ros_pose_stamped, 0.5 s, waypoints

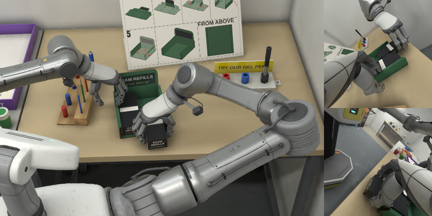R 429 -335 33, 4 4 -100, 4 100 4, 59, tips 12 9 134, 25 85 135, 7 85 135, -11 84 131. L 582 -226 66, 1 -1 -100, 6 100 -1, 36, tips 14 -25 134, 25 -77 135, 6 -77 135, -12 -77 131. Base. Camera -530 -152 1107, 70 -15 -70, -24 -97 -3
right_pose: {position: {x: 0.4287, y: -0.3354, z: 0.0335}, orientation: {x: 0.022, y: 0.999, z: 0.020, w: 0.018}}
right_gripper: {position: 0.0595}
right_thumb: {thumb_x: 0.0118, thumb_y: 0.0092, thumb_z: 0.1339}
right_index: {index_x: 0.0249, index_y: 0.0850, index_z: 0.1353}
right_middle: {middle_x: 0.0067, middle_y: 0.0847, middle_z: 0.1352}
right_ring: {ring_x: -0.0112, ring_y: 0.0844, ring_z: 0.1313}
left_pose: {position: {x: 0.5822, y: -0.2265, z: 0.0660}, orientation: {x: 0.028, y: 1.000, z: -0.006, w: 0.004}}
left_gripper: {position: 0.0358}
left_thumb: {thumb_x: 0.0143, thumb_y: -0.0247, thumb_z: 0.1340}
left_index: {index_x: 0.0248, index_y: -0.0765, index_z: 0.1354}
left_middle: {middle_x: 0.0064, middle_y: -0.0767, middle_z: 0.1352}
left_ring: {ring_x: -0.0115, ring_y: -0.0772, ring_z: 0.1313}
base: {forward: 0.0000, left: 0.0000, turn_left: 0.000}

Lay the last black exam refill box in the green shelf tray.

right_pose: {position: {x: 0.4136, y: -0.3212, z: 0.0658}, orientation: {x: 0.028, y: 0.997, z: 0.072, w: 0.011}}
right_gripper: {position: 0.0656}
right_thumb: {thumb_x: 0.0116, thumb_y: 0.0092, thumb_z: 0.1343}
right_index: {index_x: 0.0249, index_y: 0.0915, index_z: 0.1353}
right_middle: {middle_x: 0.0067, middle_y: 0.0921, middle_z: 0.1350}
right_ring: {ring_x: -0.0112, ring_y: 0.0921, ring_z: 0.1313}
left_pose: {position: {x: 0.5820, y: -0.2257, z: 0.0578}, orientation: {x: 0.029, y: 1.000, z: 0.002, w: 0.000}}
left_gripper: {position: 0.0405}
left_thumb: {thumb_x: 0.0141, thumb_y: -0.0246, thumb_z: 0.1340}
left_middle: {middle_x: 0.0068, middle_y: -0.0856, middle_z: 0.1384}
